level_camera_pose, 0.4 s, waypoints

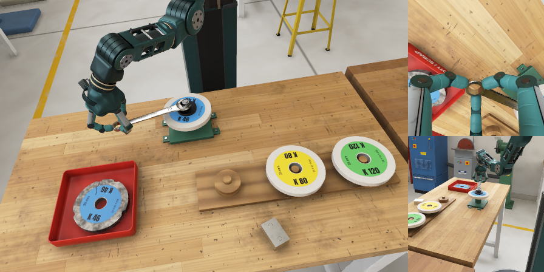R -296 591 532, 2 100 0, 94 -2 34, 26, tips 0 -23 136, 17 10 136, -18 10 136. Base. Camera 697, -7 77 63, 100 9 0
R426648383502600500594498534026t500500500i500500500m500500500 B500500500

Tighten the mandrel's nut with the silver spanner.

R423648401503600500600497498011t500518488i481482481m518486483
